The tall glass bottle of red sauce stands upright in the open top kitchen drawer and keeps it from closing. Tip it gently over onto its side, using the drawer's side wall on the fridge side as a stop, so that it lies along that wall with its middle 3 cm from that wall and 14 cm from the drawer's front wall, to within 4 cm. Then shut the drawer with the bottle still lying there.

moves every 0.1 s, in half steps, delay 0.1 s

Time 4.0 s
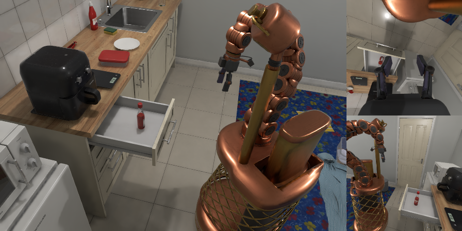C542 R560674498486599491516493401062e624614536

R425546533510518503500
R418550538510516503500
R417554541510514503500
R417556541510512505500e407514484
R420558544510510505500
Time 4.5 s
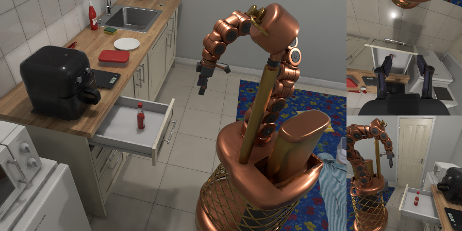C542 R538687508485599500501500400062e607615531

R416560543508510505500
R418562544506510506500
R418562544503508509500
R417562542502508512500
R415560541503508514500
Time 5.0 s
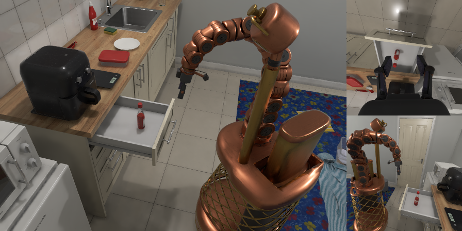C542 R515702519481598506493504400062e587621530

R415562541502508516500
R413560542500510519500e419546510
R413558542500510519500
R413556542501510521500
R411556543502510523500
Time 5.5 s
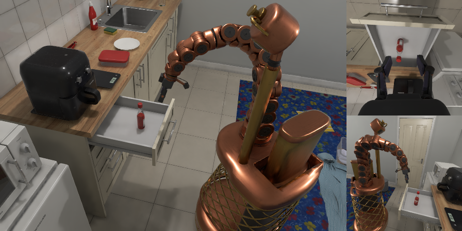C542 R492717530470595508484503401062e570630532

R414554544502510523500
R419554540501510521500
R437546531502508516500
R457536522502504512500
R479518512
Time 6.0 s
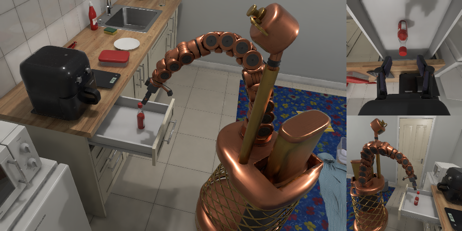C542 R471730540457590511475500403062e554640534

hold
hold
R504502499
R504502499501500502500
hold
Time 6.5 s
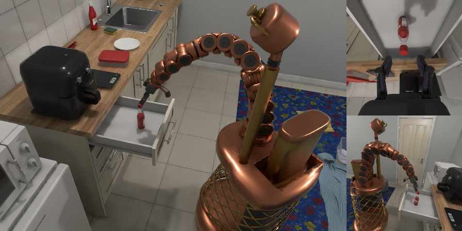C542 R469731541455588512475500403062e552642534

hold
R496516499
R488530502500500500480
R482542504
R481542505
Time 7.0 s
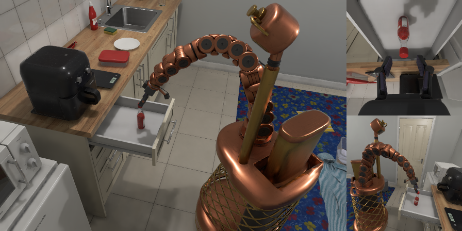C542 R467736541455589512475500403059e549644534

R482536504
R487530505
R494518502
hold
hold
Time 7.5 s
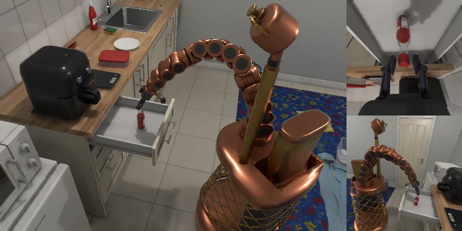C542 R463743542455588512475500403042e543650534

R504498499500502500476
hold
hold
hold
hold
